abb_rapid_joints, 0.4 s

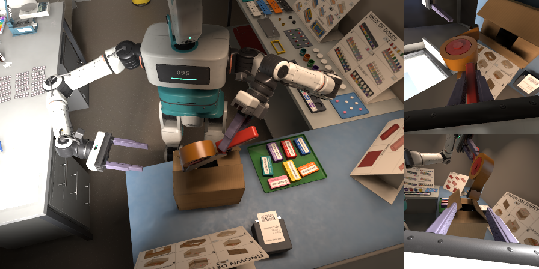R joints 70 61 -71 95 -20 59 -82, 471 -104 305, -1 99 -14, 100 1 0, 76. L joints 104 62 -60 117 -83 80 -73, 475 178 430, 60 -43 -67, -45 51 -73, 22. Torso joints 379. Base. Camera 858 155 1086, -54 -7 -84, -10 99 -1
T_ROB_R: MoveAbsJ [70.0,61.1,-70.7,95.1,-20.3,59.0,-82.1], vmax, fine, tool0;
T_ROB_R: g_MoveTo 75.6;
T_ROB_L: MoveAbsJ [104.4,61.9,-60.1,117.2,-83.0,80.5,-73.4], vmax, fine, tool0;
T_ROB_L: g_MoveTo 21.8;
Set_torso [378.7];
Set_base [0.0,0.0,0.0];

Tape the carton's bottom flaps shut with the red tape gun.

T_ROB_R: MoveAbsJ [70.1,61.1,-70.7,95.2,-20.3,59.1,-82.1], vmax, fine, tool0;
T_ROB_L: MoveAbsJ [114.6,38.7,-62.9,106.1,-86.5,87.2,-81.3], vmax, fine, tool0;
T_ROB_L: g_MoveTo 0.0;
Set_base [-0.1,0.1,0.0];
